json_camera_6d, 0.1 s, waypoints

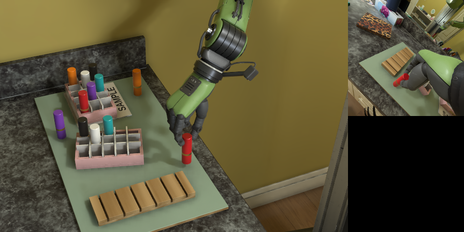R 28 46 1126, -3 81 59, -79 35 -51, 8, tips 15 30 124, 15 63 125, 7 44 67, -10 41 59. Base. Camera 814, 0 -79 -61
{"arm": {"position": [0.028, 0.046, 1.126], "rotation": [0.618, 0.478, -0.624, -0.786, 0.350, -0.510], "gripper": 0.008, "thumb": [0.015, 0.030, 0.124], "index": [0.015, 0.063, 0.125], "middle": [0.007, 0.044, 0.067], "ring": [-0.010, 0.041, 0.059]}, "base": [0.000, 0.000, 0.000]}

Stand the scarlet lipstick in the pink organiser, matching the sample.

{"arm": {"position": [0.019, 0.029, 1.113], "rotation": [0.617, 0.479, -0.624, -0.786, 0.349, -0.510], "gripper": 0.000, "thumb": [0.015, 0.037, 0.123], "index": [0.016, 0.057, 0.124], "middle": [0.007, 0.044, 0.067], "ring": [-0.010, 0.041, 0.059]}, "base": [0.000, 0.000, 0.000]}
